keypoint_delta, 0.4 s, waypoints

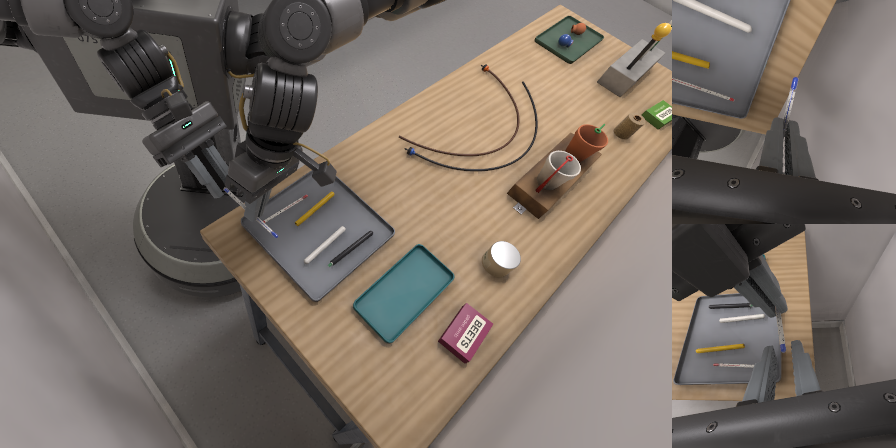R -127 538 373, 55 69 -48, -61 -7 -79, 18. L -70 543 332, -21 96 -20, -55 -28 -79, 5. Camera 700, 10 86 50, 99 -11 0

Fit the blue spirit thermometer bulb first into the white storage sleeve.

R508504492500500500500500500 L500501501502501503497498496
